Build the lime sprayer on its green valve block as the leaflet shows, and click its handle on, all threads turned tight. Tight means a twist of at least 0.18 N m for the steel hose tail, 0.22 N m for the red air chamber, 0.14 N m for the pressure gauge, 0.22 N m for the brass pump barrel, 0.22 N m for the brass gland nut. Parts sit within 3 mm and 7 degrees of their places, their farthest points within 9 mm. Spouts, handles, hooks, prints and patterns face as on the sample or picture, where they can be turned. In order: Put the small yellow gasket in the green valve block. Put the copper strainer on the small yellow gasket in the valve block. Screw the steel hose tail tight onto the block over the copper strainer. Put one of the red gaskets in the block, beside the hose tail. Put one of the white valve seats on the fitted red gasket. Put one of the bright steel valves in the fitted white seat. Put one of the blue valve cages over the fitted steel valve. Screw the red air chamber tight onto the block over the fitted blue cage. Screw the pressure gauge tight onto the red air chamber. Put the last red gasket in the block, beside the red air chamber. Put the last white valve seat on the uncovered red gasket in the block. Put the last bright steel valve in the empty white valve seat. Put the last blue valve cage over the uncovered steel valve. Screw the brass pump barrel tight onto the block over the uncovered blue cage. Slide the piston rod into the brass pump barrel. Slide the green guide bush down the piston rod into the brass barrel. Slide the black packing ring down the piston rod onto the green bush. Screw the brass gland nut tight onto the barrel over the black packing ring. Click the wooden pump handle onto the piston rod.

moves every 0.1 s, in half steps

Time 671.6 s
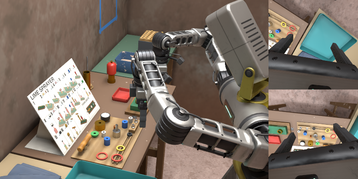C528 R536685605500600500503500400110e593641648 L517673529500600500503500400110e535636462

hold
B500500498
B500500493
B500500486
B500500479
B500500472
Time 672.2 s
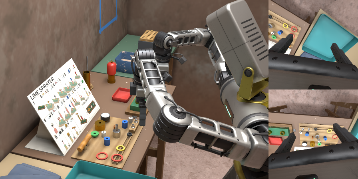C528 R539685607500600500500500400110e598641648 L517673532500600500500500400110e533636465

R502500501 B500500465
B500500458
L501500503 B500500451
B500500446
B500500441
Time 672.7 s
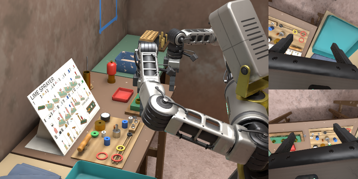C528 R555685619500600500483500401110e619641650 L520673549500600500483500401110e525636479

B500500436
R502500501 B500500431
B500500427
B500500423
B500500420
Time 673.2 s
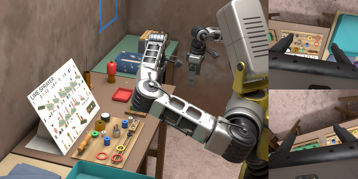C528 R582685632500600500458500409110e652642645 L531673573500600500459500409110e518636504

B500500417
L502500501 B500500416
B500500415
B500500414
B500500413
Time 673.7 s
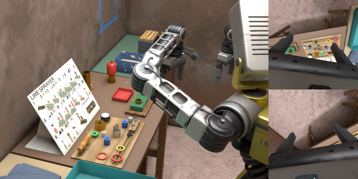C528 R614685637500600500435500424110e689642628 L549673595500600500435500424110e518636536

B500500414
B500500416
B500500417
B500500419
B500500422
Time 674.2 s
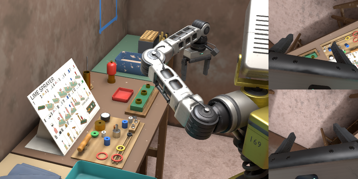C528 R651685632500600500414500448110e719642601 L575673612500600500415500448110e527636566

B500500426
B500500430
B500500435
B500500440
L497500501 B500500445
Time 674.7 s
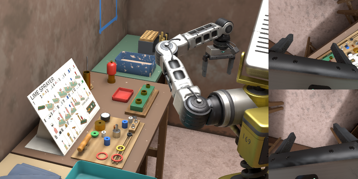C528 R678685620500600500404500472110e735642573 L600673620500600500404500472110e541636587

B500500450
B500500456
R499500502 B500500463
B500500470
L498500499 B500500477
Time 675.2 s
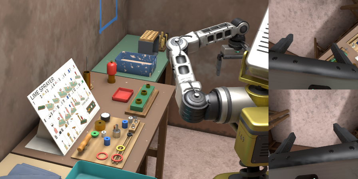C528 R695685607500600500401500489110e742641554 L618673622500600500401500489110e552636597

B500500484
R497500501 B500500491
B501500497
B506500500
L499500502 B514500501
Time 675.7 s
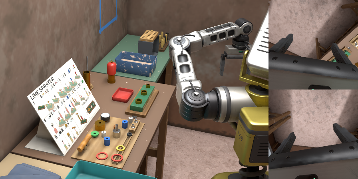C528 R697685605500600500400500493110e743641551 L621673621500600500400500492110e554636600

B523500500
B531500500
B538500499
B544500500
B550500500
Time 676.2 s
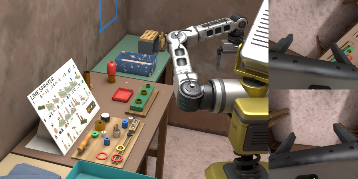C528 R696685623500600500400500493110e741641568 L619673639500600500400500492110e553636617

B556500500
B561500499
B565500499
B568500500
B570500500
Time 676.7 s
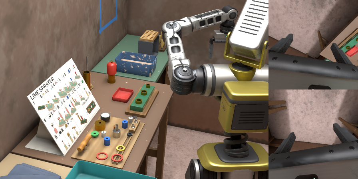C528 R694685652500600500400500493110e739641601 L617673668500600500400500492110e551636650

B572500500
B573500500
B573500500
B572500500
B569500499
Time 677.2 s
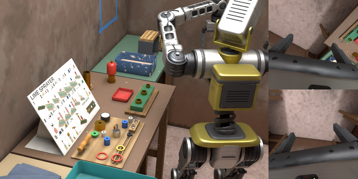C528 R690685694500600500400500493110e736641639 L614673710500600500400500492110e548636689

B566500499
B563500500
B559500500
B553500500
B547500500
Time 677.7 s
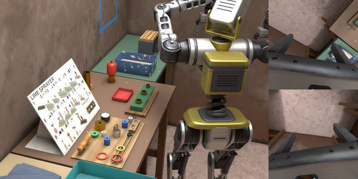C528 R688685727500600500400500493110e734641671 L612673743500600500400500493110e545636721

B541500500
B534500500
B526500500
B519500500
B511500500
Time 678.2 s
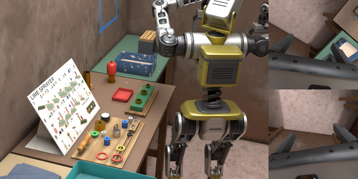C528 R687685743500600500400500493110e732641688 L611673760500600500400500493110e544636738

B504500501
B500500506
B499500514
B500500523
R499500502 B500500532
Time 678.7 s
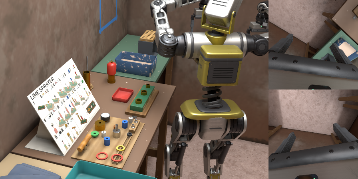C528 R684685747500600500401500489110e731641694 L607673761500600500401500489110e541636736

R499500502 L497500501 B500500541
B500500548
B501500555
B501500561
R499500502 B500500567
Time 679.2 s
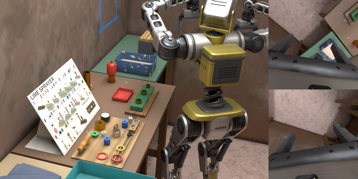C528 R668685758500600500404500473110e723640716 L590673760500600500404500473110e528636723

B499500572
B500500577
L498500499 B500500580
B500500582
B500500584
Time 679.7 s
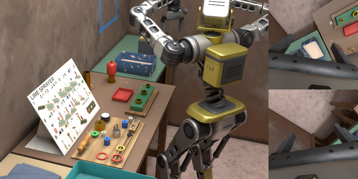C528 R635685773500600500416500445110e702640747 L560673750500600500416500445110e513636698

B500500585
B500500584
B500500582
B500500580
B500500578
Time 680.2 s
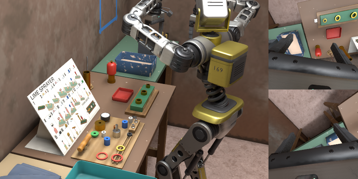C528 R600685776500600500437500422110e671640772 L535673731500600500437500422110e506636668

B500500574
B500500568
B500500562
L502500501 B500500557
B500500550
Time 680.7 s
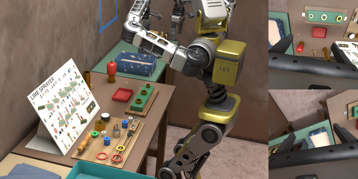C528 R571685771500600500458500409110e641640784 L520673712500600500458500409110e507636643

B500500542
B500500534
R502500501 B500500526
L502500501 B500500517
R502500501 L501500503 B500500508
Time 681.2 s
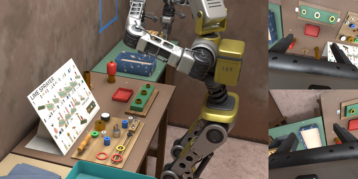C528 R559685766500600500469500405110e627640787 L515673701500600500469500405110e509636632

hold
R502500501
hold
hold
L498510480500496500460e496494476
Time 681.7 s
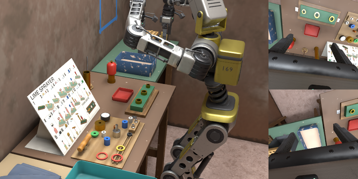C528 R559685766500600500469500405110e627641787 L515673701500600500469500405110e510636632

L495522459500490500460e490492451
L490534433500482500463e484502428
L488542417500478500500e482516413
L488550407500476500500e485524403
L487550404500476500500
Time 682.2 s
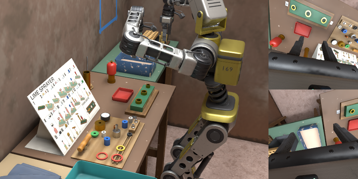C528 R559685766500600500469500405110e627641787 L512682684499600500485500401052e506638612

L489550405501476498500
L487550404498476499500
L487550404498476499500
L487548404498476499500
L488550403500476500500
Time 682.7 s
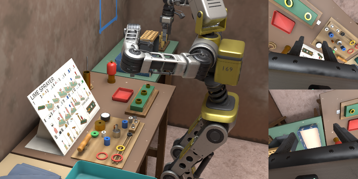C528 R559685766500600500469500405110e627641787 L508695658500600500507500400052e508646586

L487550404500476500500e540524407
L489550405500476500500e547528411
L489548405498476499500e552536414
L488550403498476499500e558534423
L487550404500476500500e565526427
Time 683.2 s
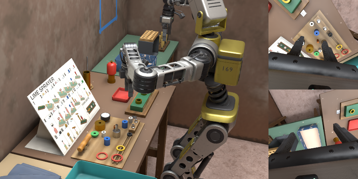C528 R559685766500600500469500405110e627641787 L505709633501600500529500404052e521655562

L487548404499478502500e568518434
L487548404499476502500
L487550404500476500500
L487552404500476500500
L487550404498476499500
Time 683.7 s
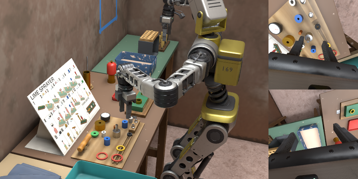C528 R559685766500600500469500405110e627641787 L501722607500600501549501413052e540659546

L489548405498476499500
L487546409499476502500
L488544414499478502500
L492536434500484500500
L494524456500490500500
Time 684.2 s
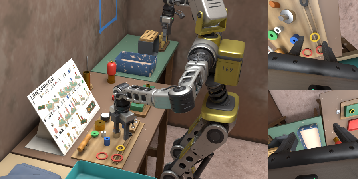C528 R559685766500600500469500405110e627641787 L499733586500600500565500424052e552660541

L497510479
L500502493500498500500
hold
hold
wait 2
L499500502
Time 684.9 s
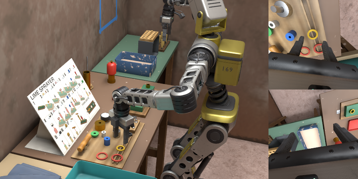C528 R559685766500600500469500405110e627641787 L498735582500600500567500426052e553660540

hold
L499500502
hold
hold
L502516501
L501534503
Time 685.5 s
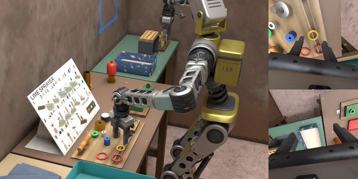C528 R559685766500600500469500405110e627641787 L498736582500600500567500426052e553660540

L501546503
L501548503
L502540501
L500528500
hold
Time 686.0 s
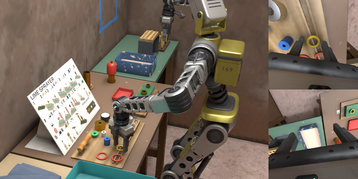C528 R559685766500600500469500405110e627641787 L498747583500600500567500426052e549661542

L500504500
hold
L500500500500500500481
hold
hold
L500500500500500500494
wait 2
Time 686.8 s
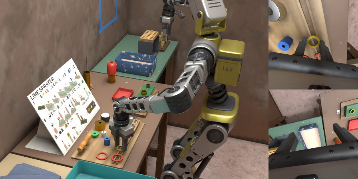C528 R559685766500600500469500405110e627641787 L498748583500600500567500426037e549661542

L500492500
L501484503
L503470514
L509460531
L517462560
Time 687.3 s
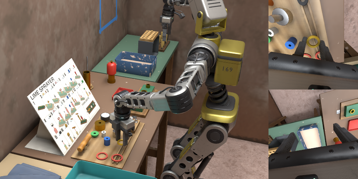C528 R559685766500600500469500405110e627641787 L499741587500600500567500426037e550661542

L521468587
L524476600
L526482606e434502534
L527488607
L527490607
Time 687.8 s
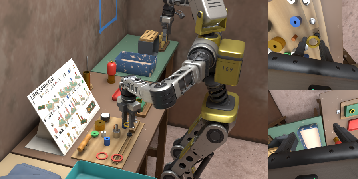C528 R559685766500600500469500405110e627641787 L506735614500600500567500426037e536662549

L529494608
L529496608
L527496607e423508584
L527494607500500500500
L526494609
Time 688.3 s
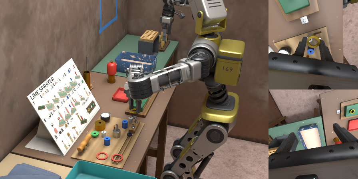C528 R559685766500600500469500405110e627641787 L513734640500600500567500426037e516664570

L528494610
L527496607
L527494607e464504614
L527494607
L526494609
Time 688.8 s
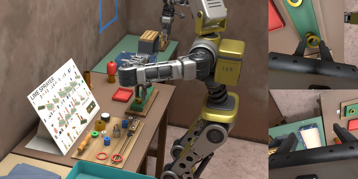C528 R559685766500600500469500405110e627641787 L521733672500600499567500426037e504667599

L529496608
L529494608
L527494607
L527494607e520502607
L527496604e526496601
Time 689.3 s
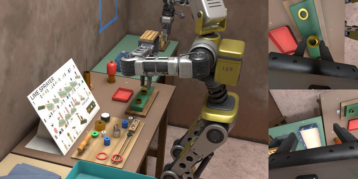C528 R559685766500600500469500405110e627641787 L529731700500600499567499426037e506669629

L525496596
L519496576
L511496550
L506498525
L502500508
